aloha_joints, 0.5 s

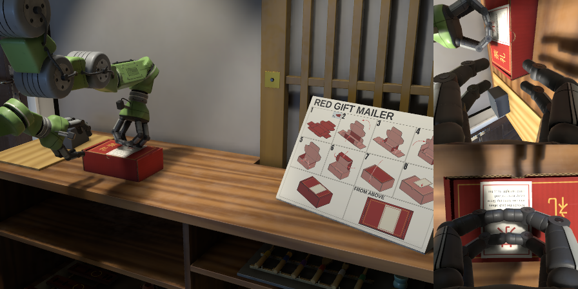R joints -8 25 48 13 63 -147 -22, 514 -120 76, -43 0 -90, 0 100 0, 0, tips 18 -8 128, 18 3 128, -18 6 127, -18 -7 127. L joints -73 -28 30 104 -25 -101 95, 376 -57 127, 86 0 -51, -51 7 -86, 45, tips 18 31 147, 18 -31 147, -18 -31 147, -18 31 147. Torso joints 756. Base. Camera -675 -1100 572, 83 46 -31, 48 -88 -2
[-1.276, -0.495, 0.528, 1.812, -0.433, -1.765, 1.662, 0.36, 0.018, 0.031, 0.147, 0.018, -0.031, 0.147, -0.018, -0.031, 0.147, -0.018, 0.031, 0.147, -0.143, 0.440, 0.844, 0.231, 1.099, -2.559, -0.389, 0.00, 0.018, -0.008, 0.128, 0.018, 0.003, 0.128, -0.018, 0.006, 0.127, -0.018, -0.007, 0.127, 0.756, 0.000, 0.000, 0.000]

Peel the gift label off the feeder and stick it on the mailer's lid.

[-1.208, -0.701, 0.553, 2.019, -0.356, -1.760, 1.658, 0.36, 0.018, 0.031, 0.146, 0.018, -0.031, 0.146, -0.018, -0.031, 0.146, -0.018, 0.032, 0.147, -0.167, -0.016, 1.104, 0.667, 0.920, -2.386, -0.500, 0.01, 0.018, -0.009, 0.131, 0.018, 0.007, 0.130, -0.018, 0.008, 0.130, -0.018, -0.009, 0.131, 0.756, 0.000, 0.000, 0.000]
